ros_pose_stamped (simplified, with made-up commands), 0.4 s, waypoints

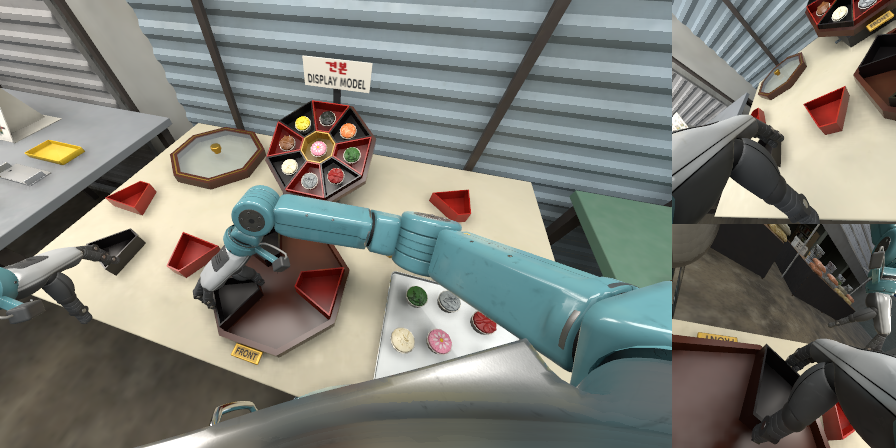R 365 150 45, 0 0 -100, -26 97 0, 87, tips 16 -4 125, 21 98 125, 4 98 125. L 408 391 102, 0 0 -100, -100 5 0, 96, tips 15 12 123, 21 -106 124, 4 -106 125. Base. Head -13 53. Camera 131 -17 534, 59 -13 -79, -22 -98 0
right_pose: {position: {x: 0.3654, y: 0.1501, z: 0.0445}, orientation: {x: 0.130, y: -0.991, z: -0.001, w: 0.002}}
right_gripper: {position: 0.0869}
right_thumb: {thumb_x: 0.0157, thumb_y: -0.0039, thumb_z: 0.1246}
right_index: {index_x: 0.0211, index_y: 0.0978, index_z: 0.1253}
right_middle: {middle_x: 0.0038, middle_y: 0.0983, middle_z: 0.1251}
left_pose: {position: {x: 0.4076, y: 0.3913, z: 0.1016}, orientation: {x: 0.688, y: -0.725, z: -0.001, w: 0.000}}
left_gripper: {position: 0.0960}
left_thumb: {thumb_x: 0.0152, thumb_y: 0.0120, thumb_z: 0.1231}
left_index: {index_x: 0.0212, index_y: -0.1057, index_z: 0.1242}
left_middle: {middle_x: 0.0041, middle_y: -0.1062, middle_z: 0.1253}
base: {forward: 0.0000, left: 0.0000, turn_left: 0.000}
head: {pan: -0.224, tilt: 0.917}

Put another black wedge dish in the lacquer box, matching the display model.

right_pose: {position: {x: 0.3650, y: 0.1506, z: 0.0408}, orientation: {x: 0.130, y: -0.991, z: -0.001, w: 0.002}}
right_gripper: {position: 0.0930}
right_thumb: {thumb_x: 0.0155, thumb_y: -0.0073, thumb_z: 0.1241}
right_index: {index_x: 0.0210, index_y: 0.1013, index_z: 0.1252}
right_middle: {middle_x: 0.0037, middle_y: 0.1006, middle_z: 0.1251}
left_pose: {position: {x: 0.4074, y: 0.3914, z: 0.1015}, orientation: {x: 0.688, y: -0.725, z: -0.001, w: 0.000}}
